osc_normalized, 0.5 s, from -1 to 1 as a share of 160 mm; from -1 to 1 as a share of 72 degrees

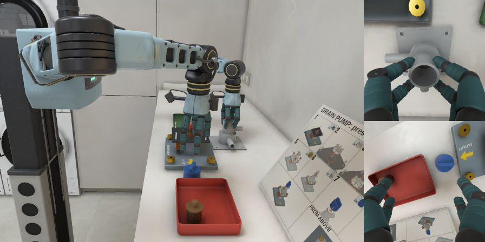R 448 -233 164, 1 0 -100, 34 94 0, 105, tips 19 -60 131, 19 61 132, -19 61 131, -19 -61 132. L 616 114 88, 0 0 -100, -1 100 0, 26, tips 20 20 130, 19 -22 131, -19 -18 130, -19 17 129. Base. Camera 377 -920 463, 4 94 -34, 100 -3 4

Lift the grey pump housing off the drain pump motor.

[0.060, 0.670, -0.102, -0.002, 0.003, -0.068, -0.18, 0.000, 0.094, -0.062, 0.000, -0.083, -0.037, 0.000, -0.092, -0.050, 0.000, 0.078, -0.037, 0.004, -0.001, 0.007, 0.000, 0.000, 0.000, -0.02, 0.001, 0.176, 0.033, -0.006, -0.213, 0.045, -0.006, -0.222, 0.045, -0.006, 0.216, 0.045, 0.000, 0.000, 0.000]
